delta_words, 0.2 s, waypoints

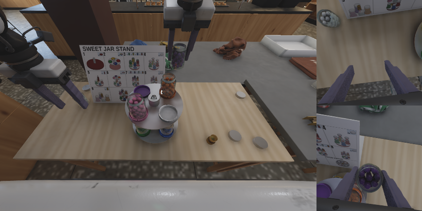R 80 218 412, 0 97 24, 100 0 0, 56. L -315 307 237, 0 100 0, 100 0 0, 76. Base. Head 0 53. Camera 496, 0 80 60, 100 0 0

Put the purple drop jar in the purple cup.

R left 45 up 37 near 30 tipaway 0 close 10 L right 0 tipaway 0 B500500500
